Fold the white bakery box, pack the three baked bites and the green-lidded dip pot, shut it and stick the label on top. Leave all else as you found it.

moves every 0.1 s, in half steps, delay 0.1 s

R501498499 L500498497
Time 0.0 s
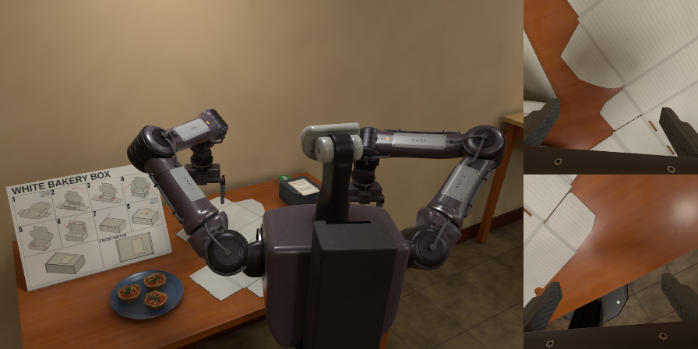C526 R578682547500600500600500509110e640600505 L457678564500600500600500509110e438600491

R500496497 L500496497
R500490497e497492503 L501490499e503492506
R501482499e497482503 L501482499e503482506
R501474499e499474504 L501474499e503474506
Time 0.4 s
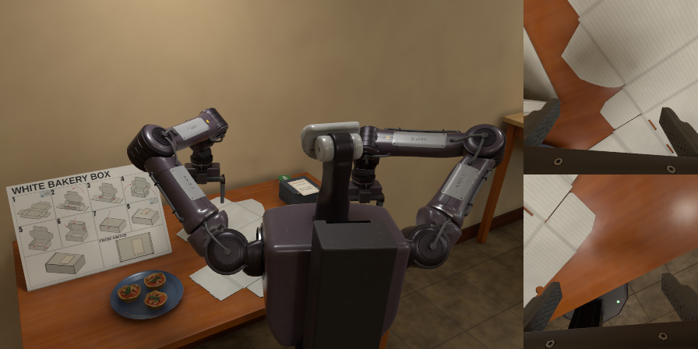C526 R579680547500600500600500509110e640598505 L457676564500600500600500509110e438598491

R500468497e499468504 L501466496e503468506
R500460497e497462503 L500458497e503462506
R501452499e496458501 L500452497e504458504
R501448499e496456501 L501448499e507456504
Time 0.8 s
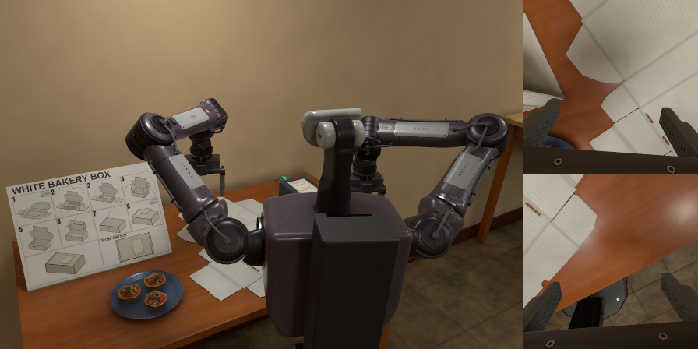C526 R578671547500600500600500509110e640590505 L457667564500600500600500509110e439590491

R500452497e496456501 L501450499e506458506
R500458497e497458503 L501456499e503460506
R501460499e497460503 L500460497e503460506
R501458499e497460503 L500460497e504460504
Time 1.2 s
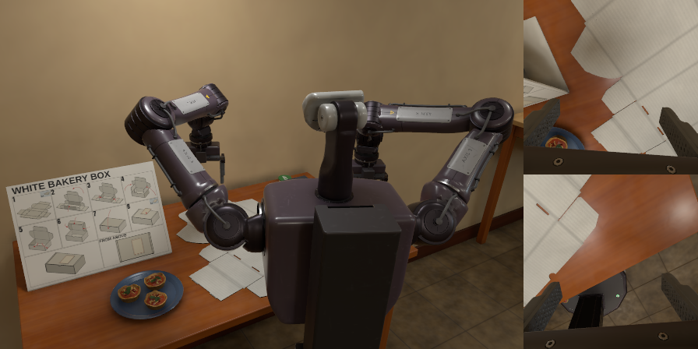C526 R578661547500600500600500509110e640581505 L457657564500600500600500509110e439581491

R500460497e497462503 L500460497e503462506
R500460497e497462503 L503458497e503462506
R500460497e497462503 L501458499e503462506
R501460499e497462503 L500460497e503462506
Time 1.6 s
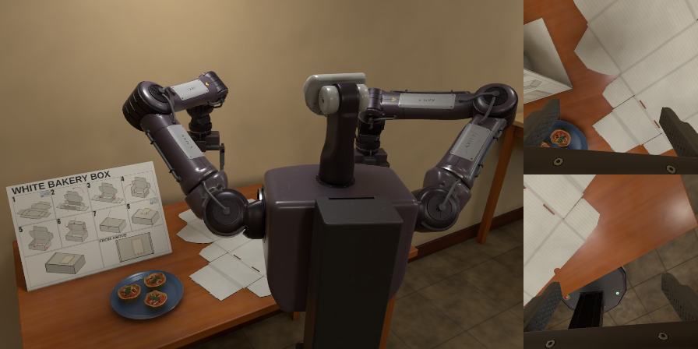C526 R578652547500600500600500509110e640572505 L457648564500600500600500509110e439572491

R501462499e499462504 L500462497e503462506
R500458497e497460503 L500458497e504460504
R501458496e497460503 L500458497e504460504
R501462496e497460503 L503460497e503462506
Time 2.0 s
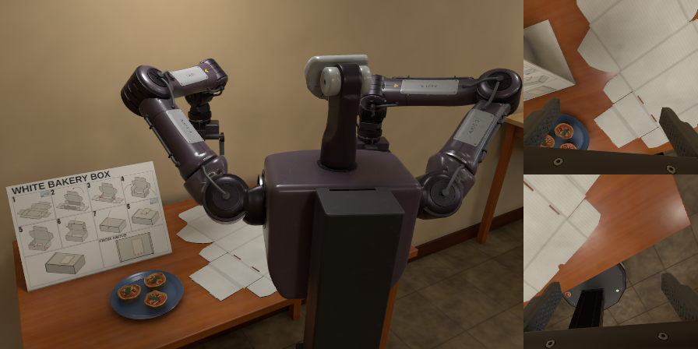C526 R578643547500600500600500509110e640563505 L456639564500600500600500509110e439563491

R500462497e497462506 L503462497e503462506
R501458499e496460504 L500460497e503460506
R501456499e497458503 L500456497e503460506
R500456497e497458503 L501456499e504460507
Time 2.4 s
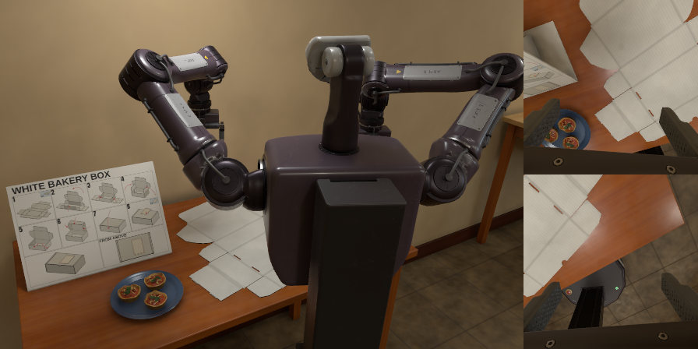C526 R579634547500600500600500509110e640554505 L457631564500600500600500509110e439554491

R500462497e497460506 L500460497e504460507
R501460499e496460504 L500458497e504460504
R501458499e497460503 L501458499e504460504
R500460497e497460503 L503460497e504462507
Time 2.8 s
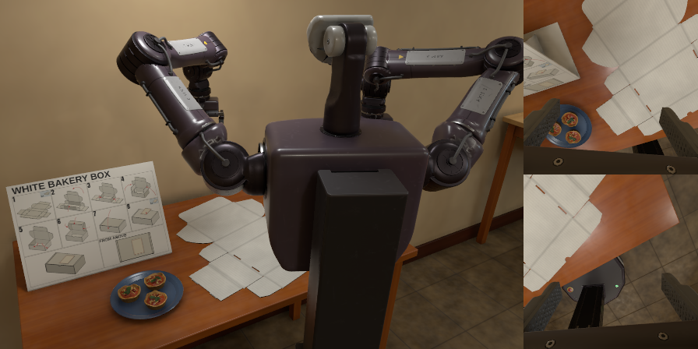C526 R578626547500600500600500509110e640545505 L457622564500600500600500509110e439545491

R501462496e497462506 L501462496e503462506
R501460496e497460506 L500460497e503460506
R500456497e497458503 L500456497e504458507
R501456499e496458504 L500456497e504460507
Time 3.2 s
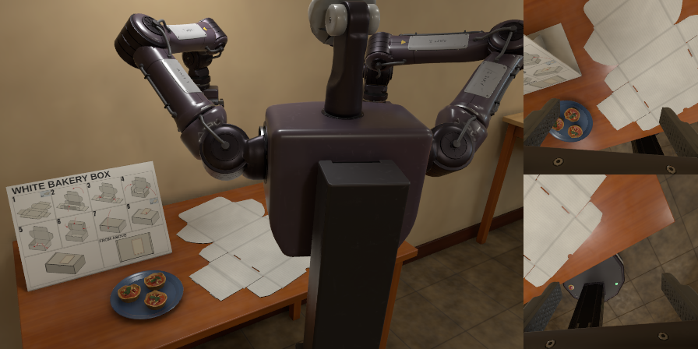C526 R578617547500600500600500509110e640536505 L457613564500600500600500509110e439536491

R501462499e496460504 L501462496e503462506
R500472497e496464507 L503470497e501466507
R500482497e497474506 L501480499e501476507
R501488499e497488506 L500488497e504488507
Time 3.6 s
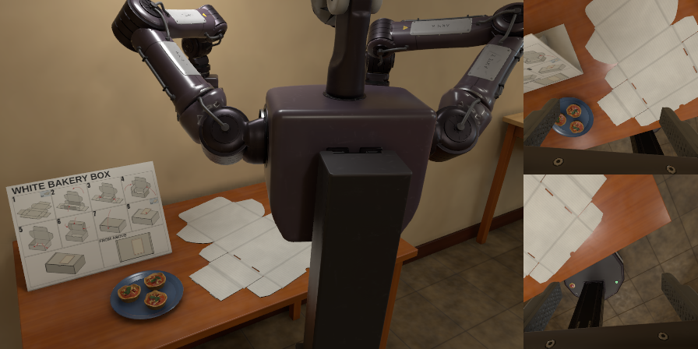C526 R578610547500600500600500509110e640529505 L457606564500600500600500509110e438529491

L500496497
hold
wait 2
B500499502
B501495509
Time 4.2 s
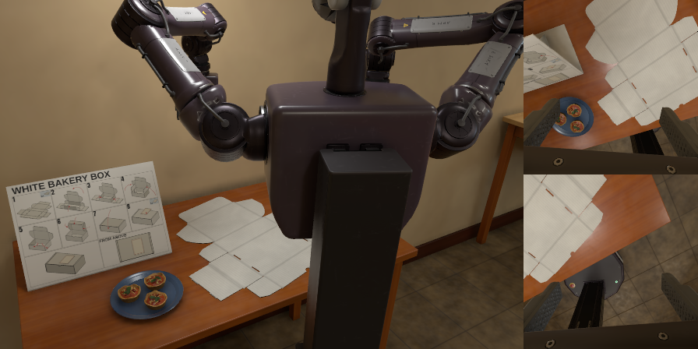C526 R578610547500600500600500509110e640529505 L457606564500600500600500509110e438528491

B502489521
R503500497 B503483533
B505478543
B506474552
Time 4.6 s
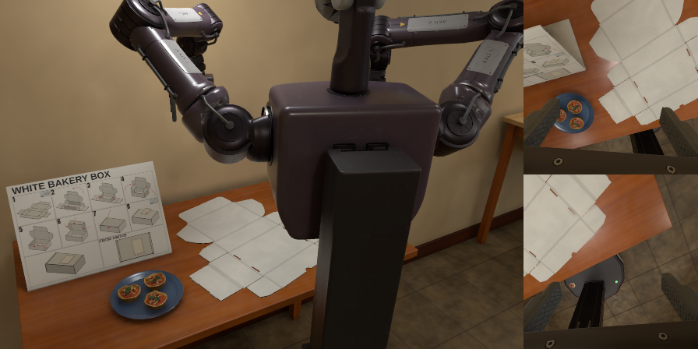C526 R575610551500600500599500516110e640529516 L452606559500600500599500516110e441528483

B507470560
B508466567
B509464572
B509463575
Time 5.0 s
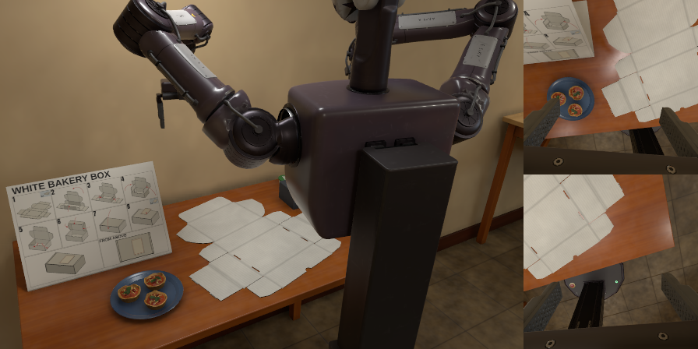C526 R568610560500600500594500535110e637529540 L446606545500600500594500535110e449528467

B509462576
B509462576
B509463574
B509465571
